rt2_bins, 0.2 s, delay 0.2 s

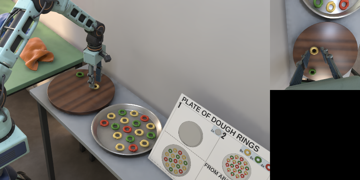R 585 141 73, -1 -1 -100, -95 -31 1, 47. Base. Camera -238 -874 1110, 57 52 -64, 71 -70 6

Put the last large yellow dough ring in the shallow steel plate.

0 128 128 128 128 128 128 169 128 128 128
